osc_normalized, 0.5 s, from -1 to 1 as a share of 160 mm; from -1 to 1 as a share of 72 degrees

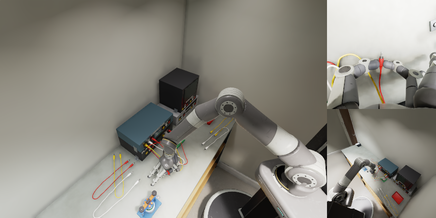R 543 -287 6, 6 14 -99, 96 28 9, 7, tips 0 -17 158, 30 124 157, 0 13 161, -30 119 162. Base. Camera 671 211 1017, -15 -73 -67, -98 20 -1

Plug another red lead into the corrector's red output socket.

[0.000, 0.000, 0.000, 0.000, 0.000, 0.000, 1.00, 0.000, 0.014, -0.014, 0.000, -0.033, 0.032, 0.000, -0.020, -0.016, 0.000, -0.019, 0.019, 0.000, 0.000, 0.000]
